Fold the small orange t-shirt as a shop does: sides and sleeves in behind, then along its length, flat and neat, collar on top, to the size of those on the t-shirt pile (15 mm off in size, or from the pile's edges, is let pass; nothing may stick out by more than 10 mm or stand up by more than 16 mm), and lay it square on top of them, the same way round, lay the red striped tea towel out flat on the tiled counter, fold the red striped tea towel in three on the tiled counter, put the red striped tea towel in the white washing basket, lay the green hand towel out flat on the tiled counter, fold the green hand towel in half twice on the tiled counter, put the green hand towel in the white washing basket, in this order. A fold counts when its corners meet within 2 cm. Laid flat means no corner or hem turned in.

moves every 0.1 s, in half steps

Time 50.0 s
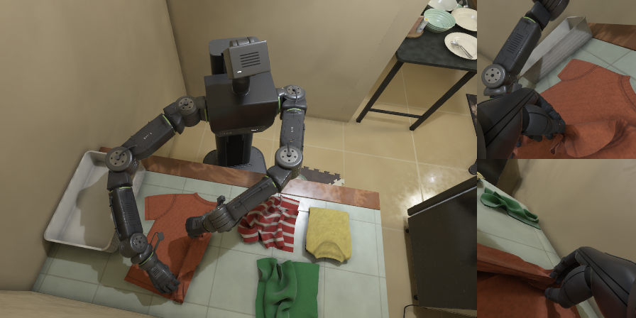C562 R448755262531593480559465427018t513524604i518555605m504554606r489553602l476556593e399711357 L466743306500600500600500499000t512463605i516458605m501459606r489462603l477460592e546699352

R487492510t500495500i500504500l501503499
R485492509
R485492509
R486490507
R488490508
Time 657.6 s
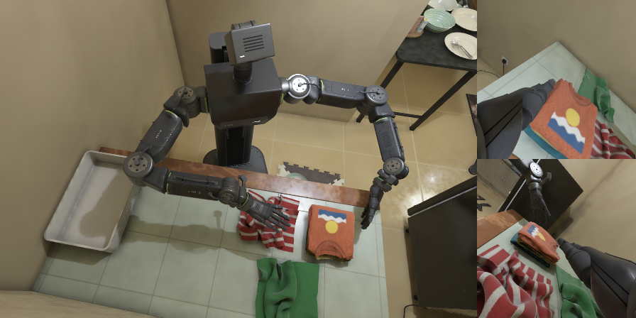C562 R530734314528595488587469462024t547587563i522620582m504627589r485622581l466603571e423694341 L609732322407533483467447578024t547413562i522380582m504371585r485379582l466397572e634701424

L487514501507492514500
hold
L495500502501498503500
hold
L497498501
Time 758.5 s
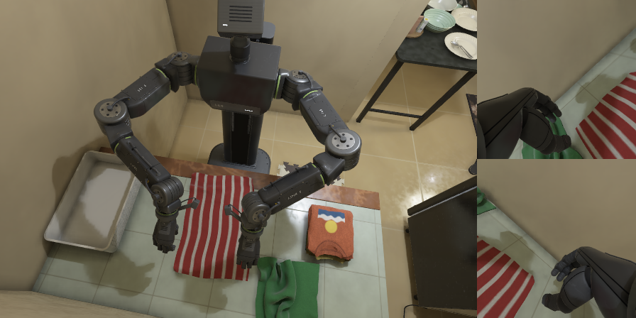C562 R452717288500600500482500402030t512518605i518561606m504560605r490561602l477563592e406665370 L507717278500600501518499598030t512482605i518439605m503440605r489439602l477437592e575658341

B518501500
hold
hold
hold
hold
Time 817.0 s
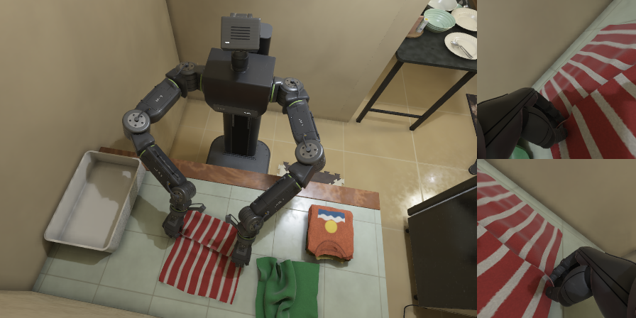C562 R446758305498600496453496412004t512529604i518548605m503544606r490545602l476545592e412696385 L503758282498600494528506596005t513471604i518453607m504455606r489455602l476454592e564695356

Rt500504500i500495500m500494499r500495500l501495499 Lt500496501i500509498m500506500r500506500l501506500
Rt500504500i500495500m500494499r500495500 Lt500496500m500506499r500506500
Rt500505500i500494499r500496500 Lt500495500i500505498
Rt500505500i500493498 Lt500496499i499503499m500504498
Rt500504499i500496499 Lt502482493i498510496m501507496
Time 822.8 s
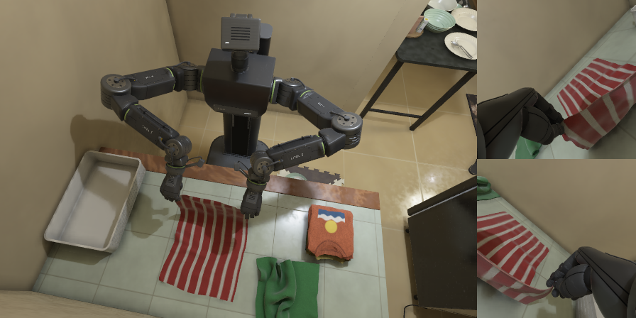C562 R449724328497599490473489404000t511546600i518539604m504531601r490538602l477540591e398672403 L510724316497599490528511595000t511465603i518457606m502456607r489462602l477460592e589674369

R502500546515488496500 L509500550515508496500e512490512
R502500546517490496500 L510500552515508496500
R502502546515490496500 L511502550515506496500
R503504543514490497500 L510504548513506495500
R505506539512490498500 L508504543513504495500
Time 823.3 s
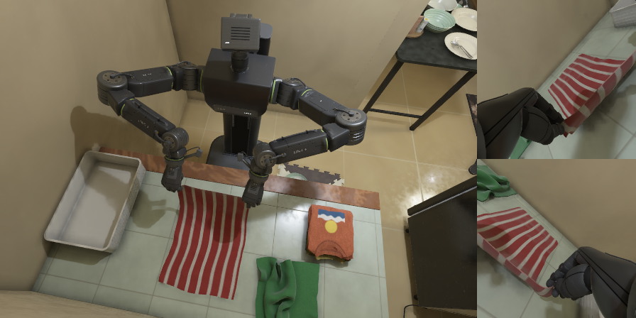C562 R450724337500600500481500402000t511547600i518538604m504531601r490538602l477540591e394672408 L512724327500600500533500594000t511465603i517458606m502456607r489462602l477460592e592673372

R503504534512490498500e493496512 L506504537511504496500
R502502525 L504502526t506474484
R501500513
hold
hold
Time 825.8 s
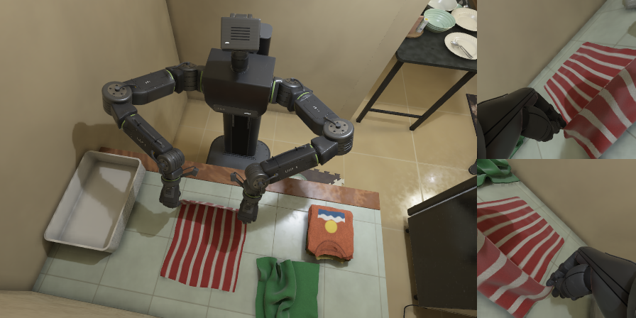C562 R447736325501600509482509402000t511547600i518538604m504531601r490538602l477540591e398678400 L508736314502600509528491596000t511457601i518461604m502459606r489462602l477460592e583677365

R490524452 L493524451
R491528455503500499500 L492528453503496499500
R490530457 L491530455
R493534460503500499500 L492532457503496499500e464520482
R494536463 L492534462503496499500e463518484
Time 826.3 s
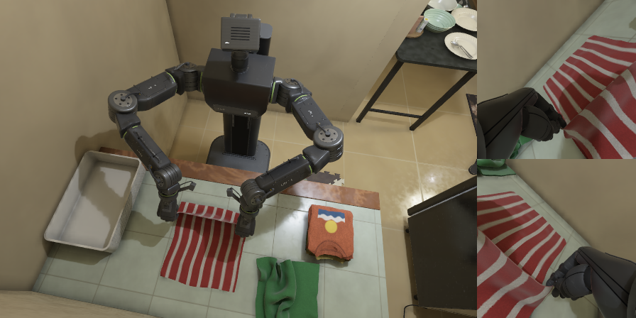C562 R445741316502599511482511402000t511547600i518538604m504531601r490538602l477540591e403682394 L507741305503599511525488596000t511456601i518461604m502459606r489462602l477460592e576682361

R494538467503500499500 L495536465503496499500
R494538469 L494538467503496499500
R493536471503500499500 L496538470
R495536472502500501500 L495536472502496501500
R494532473504500500500 L497532472503496499500
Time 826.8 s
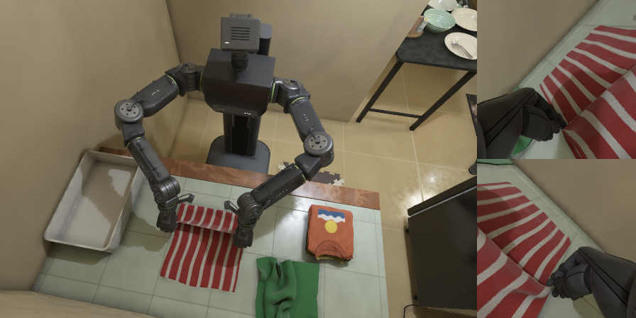C562 R444750308502599514482514403000t511547600i518538604m504531601r490538602l477540591e407687389 L505750297503599514522485596000t511456600i518461604m502459606r489462602l477460592e569686358

R496528474504500500500 L496530474
R496524474504500500500 L496526474504498500500
R496522479504500500500 L497522477504500500500
R497514486 L498514484m503512493
hold
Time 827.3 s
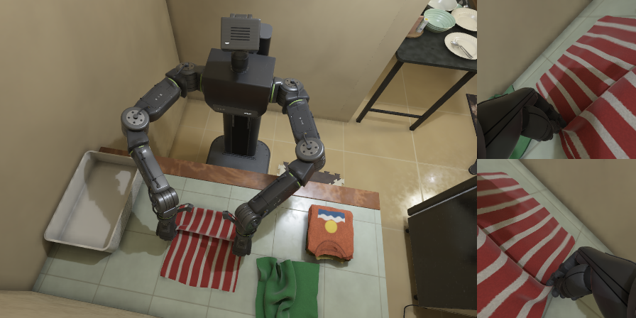C562 R443755303503598518482518403000t511547600i518538604m504531601r490538602l477540591e412692385 L504755291504598518522482596000t511455600i518461604m502459606r489462602l477460592e564692356

R500500500
hold
hold
R500500500 L502500501
R499502497 L501500498
R498502495 L502502496
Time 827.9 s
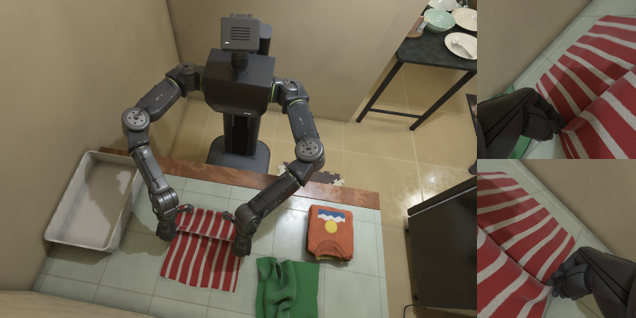C562 R443755303503598518482518403000t511547600i518538604m504531601r490538602l477540591e412692385 L504755291504598517522482596000t510455600i518462604m502460606r489462602l477460592e563692356

R498502495498500499500 L502502496498498499500
L501500498
hold
R499498502 L502498501500500500500
hold
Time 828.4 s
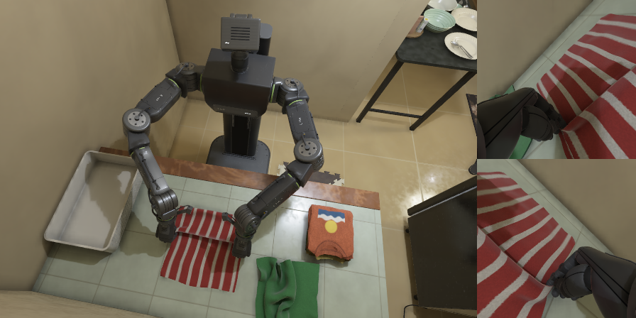C562 R443756302503599517482517403000t511547600i518538604m504531601r490538602l477540591e413693385 L504756290504598517521483596000t511455600i518462604m502460606r489462602l477460592e563692356

hold
hold
R500498500t506517489i498487493m500500499r499502500l499502501 L500498500t506483489i498514492m503509495r500498500l499499500
Rt503500499i499500499m499510503r499510501l497508502 Lt504499498i500498499m501498498r500493500l496491501
R499498497t502478504i500517502m498522505r499518501l499519501 L501498498t502520504i500483502m501485500r498481501l499481500
R499498497t502471505i501522502m498526506r500517500l500521500 L501498498t502528505i502478502m501483500r500482500l500481500
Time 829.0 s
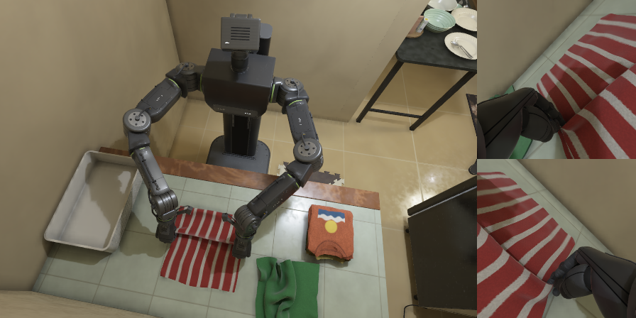C562 R443756301503599517482517403000t511547599i518539603m504533599r489548603l475549593e413693384 L504756290504598517521482596000t511455598i518460603m502455605r489454603l474451593e562693356

R499498497t502465506i500521502m499523506r501510499l502514499 L499498497t502533506i500477502r501485500l502489499
R501498498t502460507i500526502r501507499 L499498497t503527503i499482500m501491500r501492499l501494499
R501498498t500471502i499515499m500517504 L499498497t501507501i499495500m501495500l501497499
R501498498t500496500i500503500m500508501r500503500 L502498496t500498500i500501500
R501498498t499507500i500496500 L501498498
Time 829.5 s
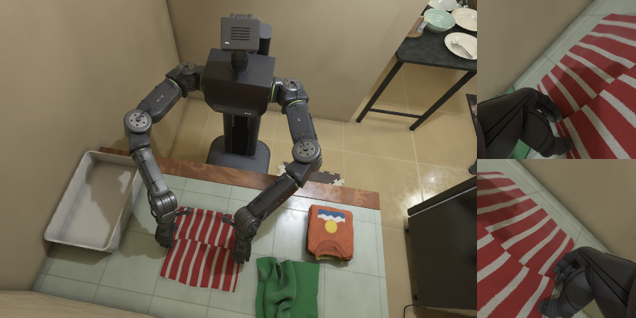C562 R443756300503599517482517403042t514509604i518567605m503560605r490561602l477563592e414694384 L504756289504598517521482596035t513486605i518437605m503439605r489438602l477437591e561693356

R501498498m500501500 L501498498i500502500
R501498498i500497500 L499498497
R499498497 L499498497
R499498497t500501500 L499498497
R499498497 L501498498
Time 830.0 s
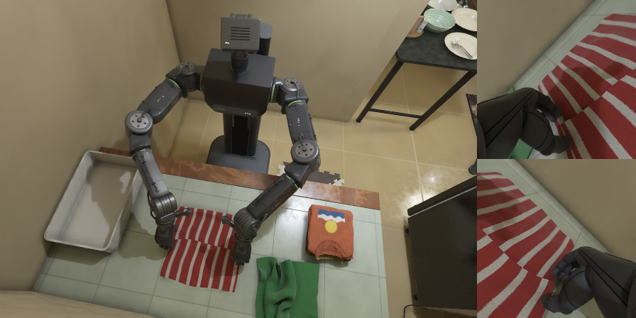C562 R443756299503599517483517403032t513517604i518561605m503561605r490561602l477563592e415694383 L504756287504598517521482596031t513483604i518439605m503439605r489438602l477437591e560694356

R501498498 L501498498
R501498498 L501498498
hold
hold
hold
R498492499497500501500 L501492498497500501500
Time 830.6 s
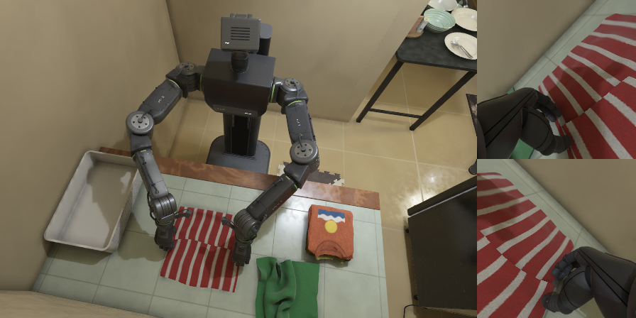C562 R442756298503599517482517403032t513517604i518561605m503561605r490561602l477563592e416694383 L504756287504598517521482596031t513483604i518439605m503439605r489438602l477437591e559694356

R498484495495500502500e509492495 L498486495495500502500
R498478490492502503500e511486496 L498478490492498503500
R498474490492502503500 L498476490492498503500
R498474488493500501500 L498476490492498503500
R499478491493500501500 L499478491493498501500
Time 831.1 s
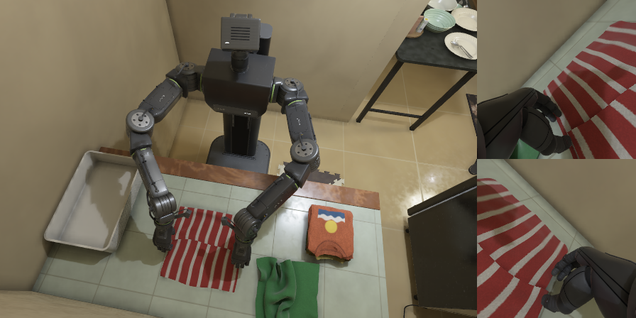C562 R442752296502599513482513403032t513517604i518561605m503561605r490561602l477563592e416692383 L503752284502599513520487597031t513483604i518439605m503439605r489438602l477437591e560693356

R500484496 L501484494
L499490497496500500500
R499496502
hold
L501498503500500500500
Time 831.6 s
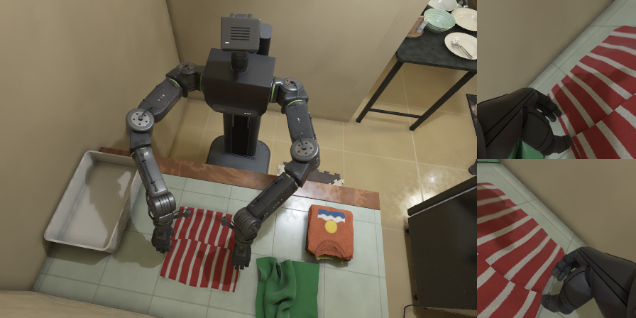C562 R442750295501599511482511402032t513517604i518561605m503561605r490561602l477563592e416691383 L503750283502599510520490597031t513483604i518439605m503439605r489438602l477437591e559692356

hold
hold
L500500504 B503500500
B512499501
B525499501
B534499501
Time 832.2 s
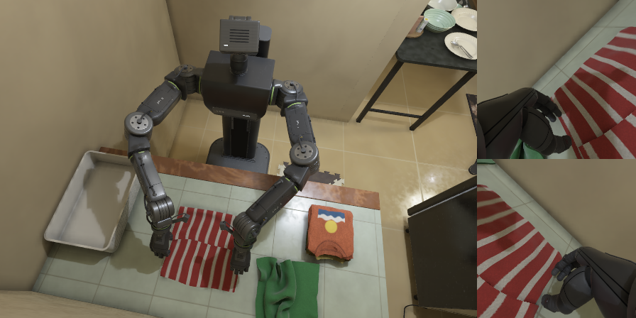C562 R440749289501599510482510402032t513517604i518561605m503561605r490561602l477563592e416691377 L502750277502600510520490598031t513483604i518439605m503439605r489438602l477437591e558692351

B538499501
B536498502
L503492508 B529498501
B517499500
hold
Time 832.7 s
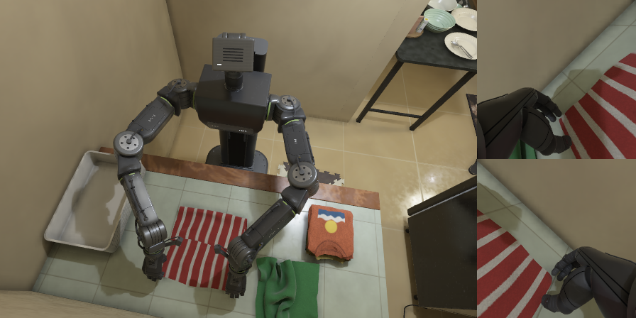C562 R437751273502599511482511402032t513517604i518561605m503561605r490561602l477563592e412691362 L499751261502599510519489598031t513483604i518439605m503439605r489438602l477437591e556692335

hold
hold
hold
hold
hold
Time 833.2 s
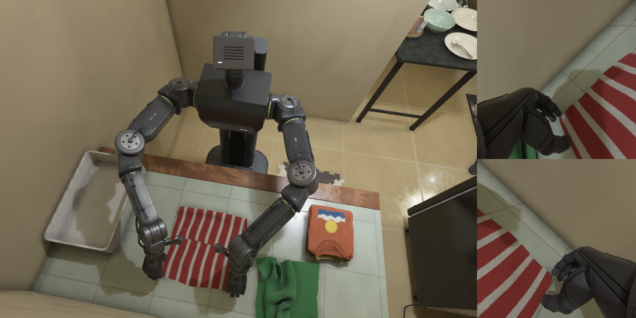C562 R438750273501599511482511402032t513517604i518561605m503561605r490561602l477563592e412691361 L499750262502599510519489598031t513483604i518439605m503439605r489438602l477437591e555692335

hold
hold
R499498497497500501500 L496498498497500501500
R498502490493500501500 L489502489493500501500
R496502483491500501500 L486502483491498501500
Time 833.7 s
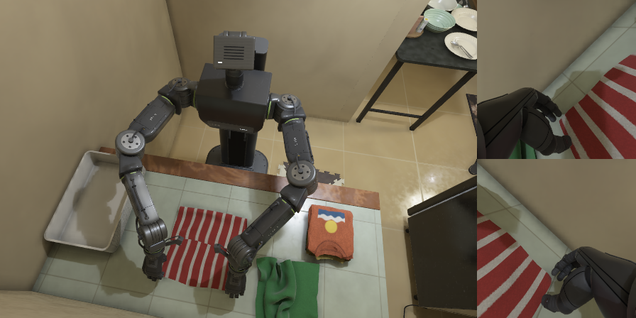C562 R437750272501600509482509402032t513517604i518561605m503561605r490561602l477563592e412691361 L498750261501600508519492598031t513483604i518439605m503439605r489438602l477437591e554692335

R494502482488500502500 L485502480488498502500
R494502482488500502500 L484500482488498502500
R496502485490500502500 L486500483490498502500
R498500490493500501500 L489500489493500501500
hold
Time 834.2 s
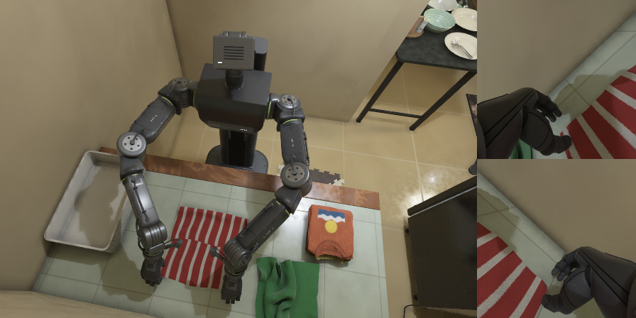C562 R436751268500600502482502402032t513517604i518561605m503561605r490561602l477563592e413693361 L495751256500600502518498598031t513483604i518439605m503439605r489438602l477437591e550694334

hold
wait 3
R500500504
R500502504 L503502503
R500506504 L504506502
R502510505 L504510502
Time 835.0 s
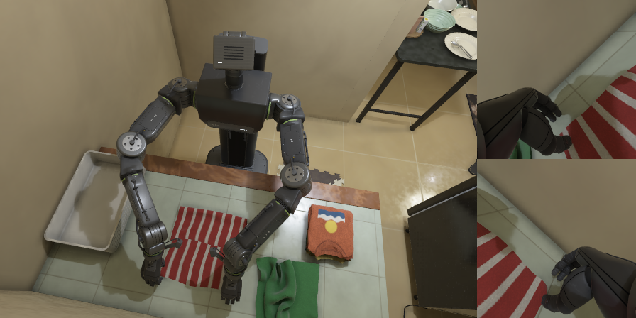C562 R436751268500600502482502402032t513517604i518561605m503561605r490561602l477563592e413693361 L495751256500600502519498598031t513483604i518439605m503439605r489438602l477437591e550695334

R502512505 L504510500
R502512505 L504510502
R500512504 L504512502500498500500
R500512504 L504512502
R500514504 L501514503
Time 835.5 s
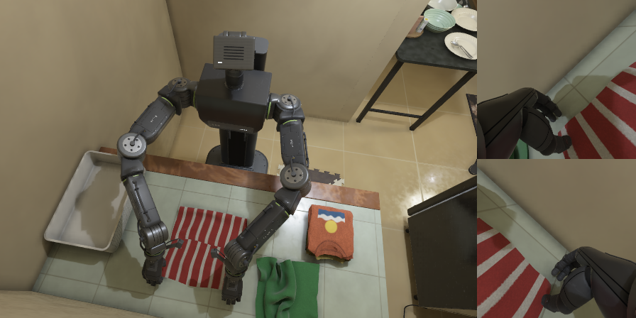C562 R436754269500600502482502402032t513517604i518561605m503561605r490561602l477563592e413694361 L496754256500600502518498598031t513483604i518439605m503439605r489438602l477437591e550696334

R500514504500502500500 L501514503
R501514503 L501514503
R501512503 L501512503
R501512503 L501512503
R501512503 L501512503
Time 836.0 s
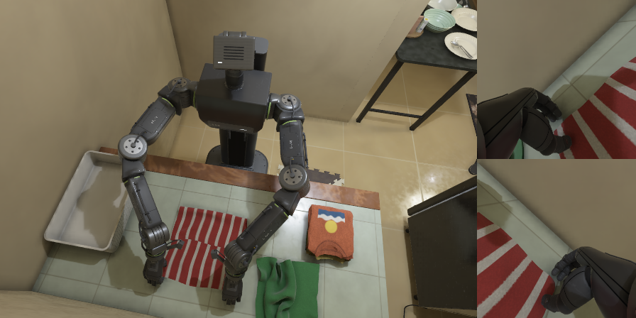C562 R436757269500600502481502402032t513517604i518561605m503561605r490561602l477563592e413696360 L496757256500600502518498598031t513483604i518439605m503439605r489438602l477437591e549698334

R501512503 L501512503
R501510503 L500510504
hold
R501498503 L501498503
L501498503t500499500
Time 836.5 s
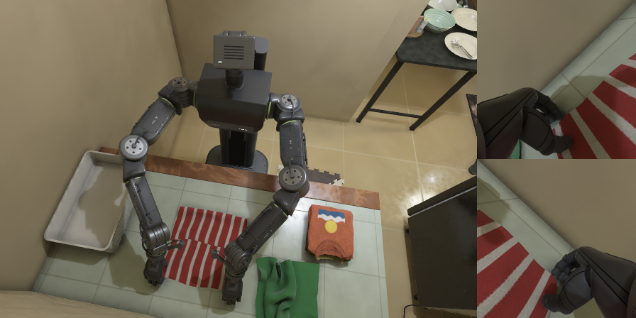C562 R436759269500600502481502402031t513517604i518561605m503561605r490561602l477563592e413697360 L496759256500600501518499598032t513483604i518439605m503438605r489438602l477437591e549699334

hold
hold
Rt500501500
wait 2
R500502504 L501502503
R500504504 L501504503
R500506504 L500506504
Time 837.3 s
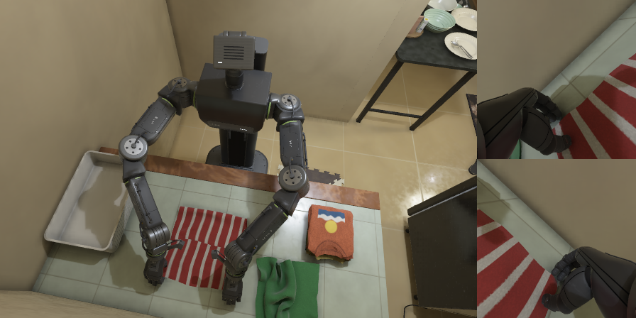C562 R436759269500600502481502402031t513518604i518561605m503561605r490561602l477563592e413697360 L496759256500600502518498598031t513482604i518439605m503439605r489438602l477437591e549699334

R501506503
Lt499500500
L501504503
Rt500499500
L501506503t500501500
hold
Ri500500501
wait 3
Rt500499501 Lm500501499
R501506503500500500500 L501504503500500500500t499501501m500501500
R501506503498500499500 L501504503498500499500m500501500
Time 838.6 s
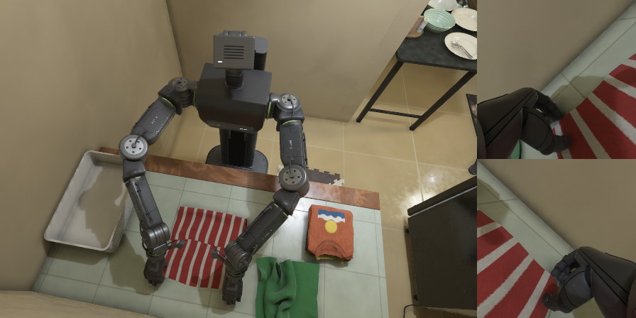C562 R436759269500600501481501402030t513518605i518561606m503561605r490561602l477563592e413697360 L496759256500600501518499598030t513482605i518439605m503439605r489438602l477437591e549699334

R501506503496500500500 Li500501500
Rt500498500 L501506503496500500500t499502500m500499500
Lm500499500
R499506502i500500499
R499504502 L502504501t500503500
Li500499500
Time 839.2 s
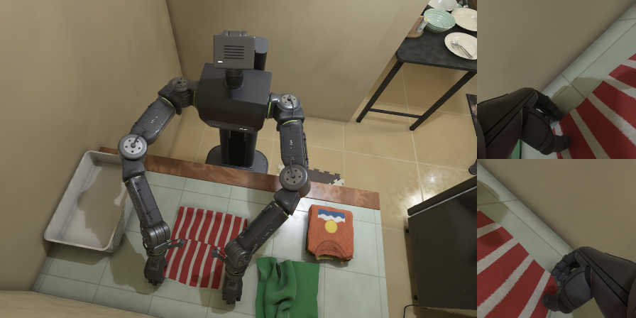C562 R437759269500600499481499402030t512518604i518561605m503561605r490561602l477563592e413697360 L496759256500600499518501598030t512482604i518439605m503439605r489438602l477437591e550699334

Rt500497500
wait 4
Rt501498501 L503506503502500501500t500502501
R499504502502500501500 L501506503503500499500
hold
R501506503 L501504503
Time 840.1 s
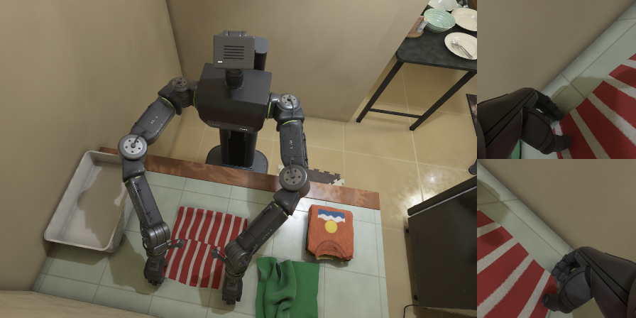C562 R436759269500600500481500402031t513518605i518561605m503561605r490561602l477563592e413697360 L496759256500600500518500598031t512482605i518439605m503439605r489438602l477437591e550699334

Rt500497500
hold
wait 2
Rt500502500i500497500m500496500r500496500l500497500 Lt500497500i500504500m500504500r500504500l500505500
R500504504500500500500t500504500i500496500m500495500r500495500l500496500 L502506505502500501500t500495500i500505500m500505500r500505500l500506500
R499506506503500499500m500495500r500495500l500496500 Lt500494500i500505500m500505500r500505500l500505500
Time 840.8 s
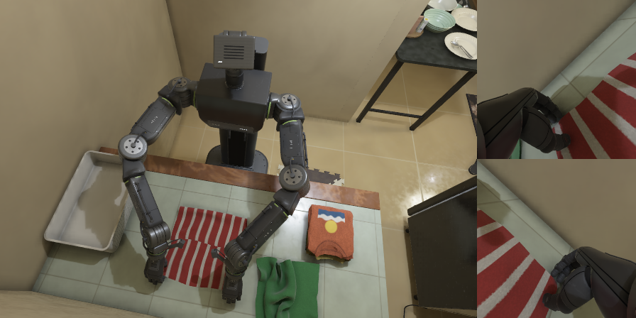C562 R437759269500600500481500402025t512520604i518558605m503557605r490557602l477560592e413697360 L496759256500600501518499598024t512480605i518442605m503443605r489442602l477442591e550699334

R499506506t500504500i500496500m500495500r500495500l500495500 L502504505t500494500i500505500m500505500r500505500l500505500
R499506506t500504500i500496500m500495500r500495500l500495500 L502504505t500494500i500505500m500505500r500505500l500505500
R501506507i500496500m500495500r500495500l500494500 L503506508t500494499i500505500m500505500r500505500l500505500
R501506509t500504500i500496500m500495500r500495500l500494500 L503506508t500493499i500505500m500505500r500505500l500505500
R501506509t500504500i500496500m500495500r500495500l500494500 L503506508i500506500m500505500r500505500l501505500
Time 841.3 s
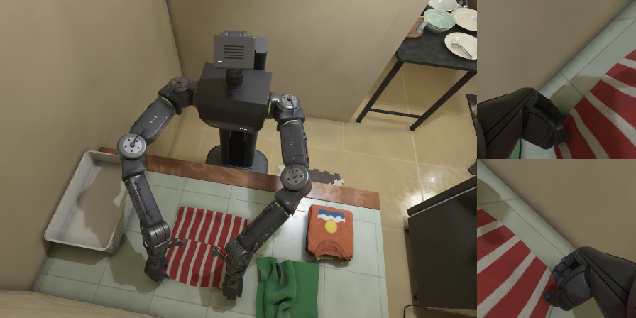C562 R437759271501600501481501402014t512525604i518553605m503550605r490550602l477551592e412697361 L496759257500600501518499598010t513473604i518449606m503450605r489450602l476450591e551699334

R501506509t500504500i500496500m500495500r500495500l500494500 L501506507t500495500i500506500m500505500r500505500l501505500
R501506507t500504500i500496500m500495500r500495500l500494500 L501506507t500496500i500507499m500505500r500505500l500505500
R501506507t500504500i500495500m500495500r500495500l500494499 L502506510t500496500i500508499m500505500r500505500l500504500
Rt500504500i500494500m500495500r500495500l500494499 Lt500495500i500508499m500505500r500505500l500505500
Rt500505500i500493499m500495500r500494500l501495500 Lt500495500i500507499m500506500r500505500l500505500
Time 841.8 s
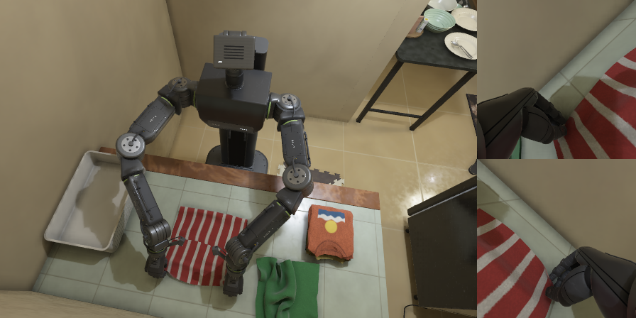C562 R437759271501600501481501402004t513530604i518550607m503542606r489542603l476542592e411696361 L496759258500600501518499598000t513468605i518455606m503456606r489458602l477457592e552698334

Rt500505500i500491499m500495500 Lt500494500i499507498m500506500r500505500
R500506504t500505500i500491499 Lt501487496i499509497m500505498
Rt500507499i499491497 Lt503472488i498516493m501509495
Ri499493498m501497499 L501506503t505461477i497522488m502512492
Rt503522492i498487495m501493496 Lt505460476i497523488m502513493
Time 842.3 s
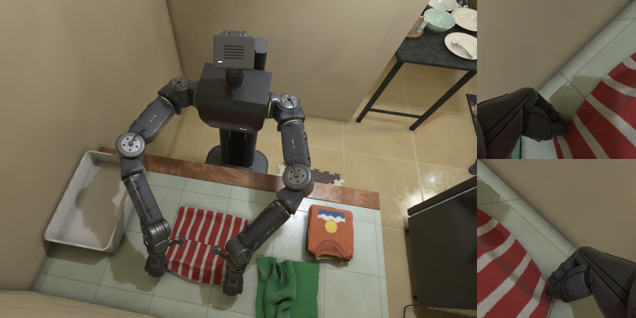C562 R437758272501600501481501402000t512529606i518544606m503540606r490538602l477540592e411696361 L496758259500600501518499598000t512467606i517457606m503459606r489462602l477460592e552698334

Rt505535483i498481491m502489494
Rt506540476i497477488m502488492
Rt506535478 Lt506469480
Rt506531480m501493496
hold
Rm501493496
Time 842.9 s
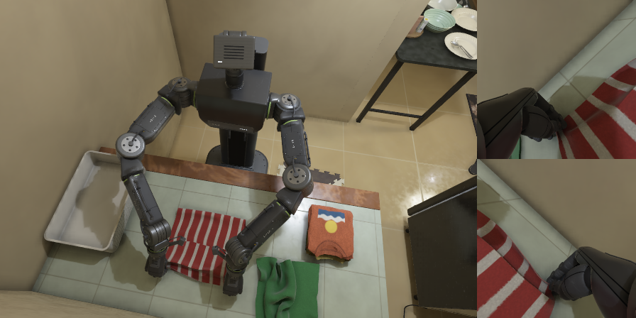C562 R437759272501600501481501402000t512539603i519543606m504535604r490538602l477540592e411696361 L496759259500600501518499598000t512459603i518461604m502459606r489462602l477460592e552698334

R501498503499500502500 L501498503
R501492503497500501500 L502492505498500499500t506469480
R500482504 L503482508
R499472506496500500500 L504474511496502500500
R501468509495500502500 L503468514496502500500
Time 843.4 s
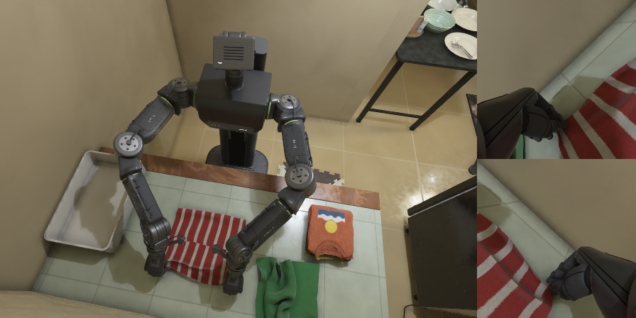C562 R437756272500600499481499402000t512540603i519543606m504535604r490538602l477540592e410695362 L497756259500600500518500598000t512458603i518461604m502458607r489462602l477460592e554696334

R500466511495498502500 L502468516496500500500
R501466513495498502500 L504466517496500500500
R502466516496500500500 L503466519495500502500
R504466521495500502500 L503466523495500502500
R505466524493500501500 L504466526493500501500
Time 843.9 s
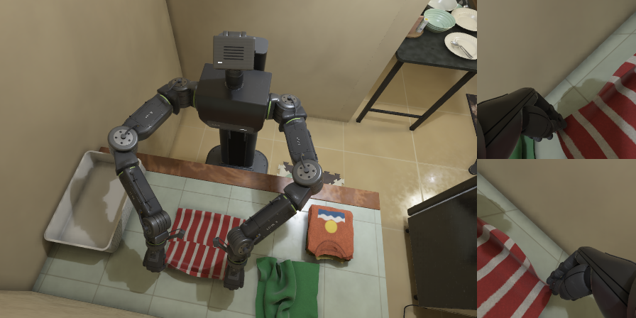C562 R437749274499600495482495402000t512540602i519543606m504535604r490538602l477540592e406691365 L497749263499600496518504598000t512458603i518461604m502458607r489462602l477460592e559692335

R506470527493500501500 L505470528493500501500
R505474528493500501500 L504474530493502501500
R505476528493500501500e485480515 L506478533495502502500e525478508
R506480531494500499500 L506480533495502502500
R506482531494498499500 L508484532493502501500
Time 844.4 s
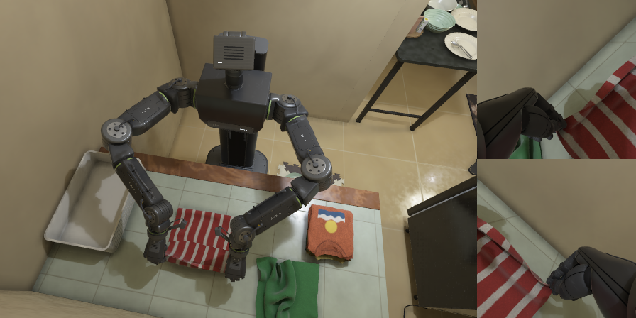C562 R438744279498600490482490402000t512540602i519543606m504535604r490538602l477540592e402686369 L498744268498600491519509598000t512458603i518461604m502458607r489462602l477460592e565687337

R506486531496498500500 L508486532
R504488530495498502500 L506490531496502500500
R505492528495500502500 L505492528496500500500
R504496521 L503494523
L503496514497500501500
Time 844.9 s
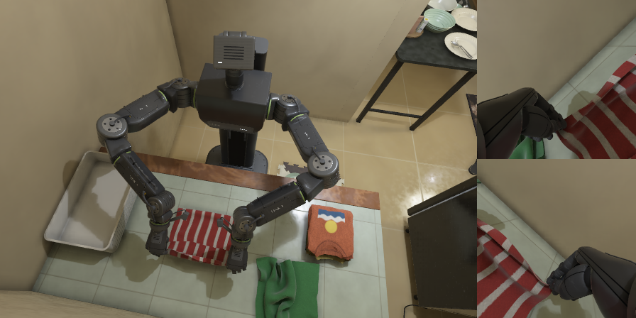C562 R439742285497599486483486402000t512540602i519543606m504535604r490538602l477540592e398685372 L499742274498599487519514597000t512458603i518461604m502458607r489462602l477460592e570685339

R501498507
hold
R501498503
hold
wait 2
B495500500
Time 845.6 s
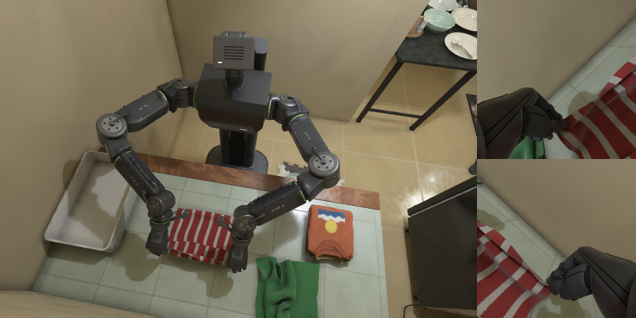C562 R439742285497599487483486402000t512541602i519543606m504535604r490538602l477540592e398685372 L499742274497599487520514597000t512458603i518461604m502458607r489462602l477460592e570685339

B482500500
Rt506527482i496479489 B466500500
B456500500
B456500500
B464500500
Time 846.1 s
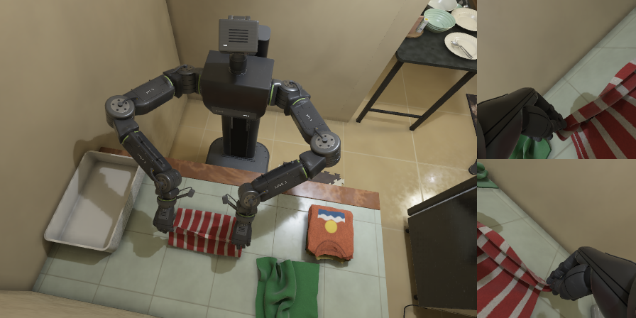C562 R443741306497599486483485403000t512541602i519543606m504535604r490538602l477540592e400684390 L503741295497599486520515597000t512458603i518461604m502458607r489462602l477460592e574684356

B480500500
hold
hold
hold
R502494510498500499500
